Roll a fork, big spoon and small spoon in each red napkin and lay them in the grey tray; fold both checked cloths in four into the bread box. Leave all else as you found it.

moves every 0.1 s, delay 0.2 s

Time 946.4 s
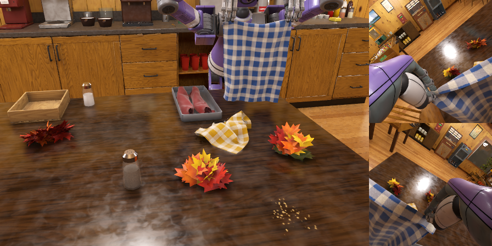C526 R542531533501599488501488401000t515548621i521556625m504551623r487550622e480520593 L597532534500599489499511599000t515456622i521444625m505445623r487446622e661517591

R506476507497500500500 L506476507498500500500
R506477507 L505476508498500500500
R506479507498500500500 L505478507498500500500e498496501
R505483506 L504482505498500500500e498498500
R503487504499500500500 L503488503
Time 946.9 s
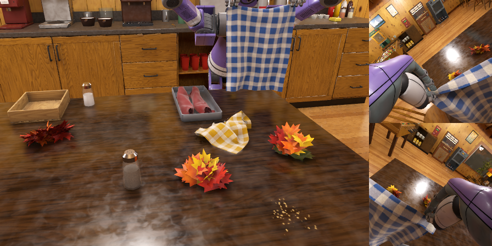C526 R546519537500599485501485401000t515548621i521556625m504551623r487550622e484514594 L600519537500599485499515599000t515456622i521444625m505445623r487446622e661512594

R502492502499500500500 L502492502
L501496501
R500499500
hold
hold
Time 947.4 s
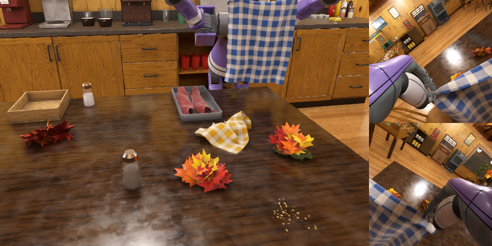C526 R547514538500599483501483402000t515548621i521556625m504551623r487550622e487511594 L602514539500599483498517599000t515456622i521444625m505445623r487446622e661511595

hold
hold
hold
hold
hold
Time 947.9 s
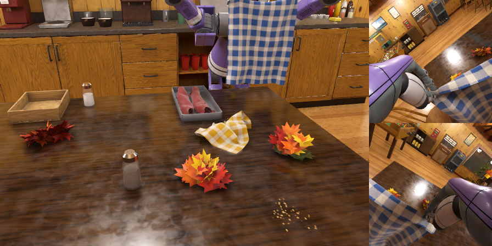C526 R547514538500598483501483402000t515548621i521556625m504551623r487550622e487511594 L602514539500599483498517599000t515456622i521444625m505445623r487446622e661511595

hold
hold
hold
hold
hold
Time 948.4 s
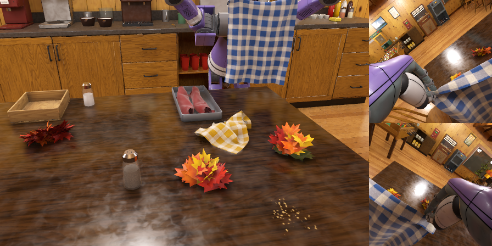C526 R547514538500599483501483402000t515548621i521556625m504551623r487550622e487511594 L602514539500599483498517599000t515456622i521444625m505445623r487446622e661511595

hold
hold
hold
hold
hold
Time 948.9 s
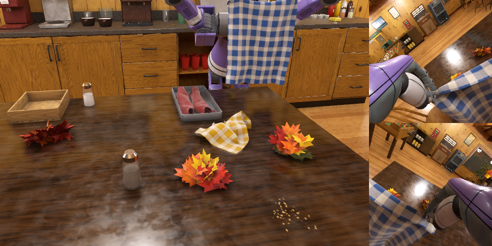C526 R547514538500599483501483402000t515548621i521556625m504551623r487550622e487511594 L602514539500599483498517599000t515456622i521444625m505445623r487446622e661511595

hold
hold
hold
hold
hold
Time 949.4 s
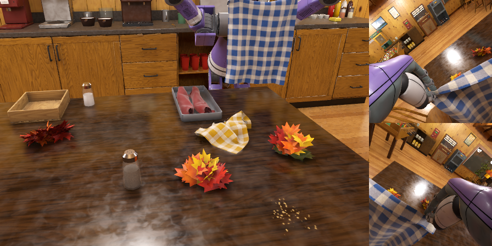C526 R547514538500599483501483402000t515548621i521556625m504551623r487550622e487511594 L602514539500599483498517599000t515456622i521444625m505445623r487446622e661511595

hold
hold
hold
hold
hold
hold
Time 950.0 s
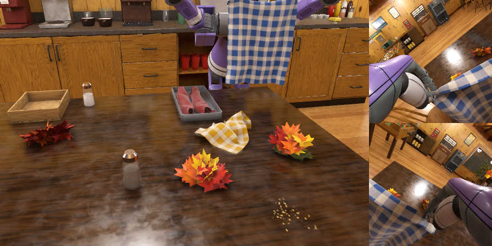C526 R547514538500599483501483402000t515548621i521556625m504551623r487550622e487511594 L602514539500599483498517599000t515456622i521444625m505445623r487446622e661511595

hold
hold
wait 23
B500498500
B500496501
B500494502
